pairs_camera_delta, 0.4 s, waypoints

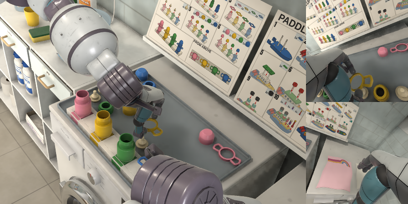R 121 246 653, -6 75 66, 96 -13 23, 119, tips 21 -14 152, 30 130 154, 6 130 154. L -13 66 1138, -4 74 67, -44 59 -68, 29, tips 24 -24 135, 24 -92 138, 9 -55 83. Camera 912, 6 -75 -66

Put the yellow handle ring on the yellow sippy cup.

R: position x=+0 y=+0 z=+1 rotation rx=-0.1 ry=+0.0 rz=+0.0 index index_x=+0 index_y=+0 index_z=+0 middle middle_x=+0 middle_y=+0 middle_z=+0 | L: position x=-118 y=-47 z=+2 rotation rx=-0.2 ry=-0.4 rz=+1.2 grip=-2 thumb thumb_x=-1 thumb_y=-1 thumb_z=+0 index index_x=+0 index_y=+1 index_z=+0 middle middle_x=+0 middle_y=+0 middle_z=-1
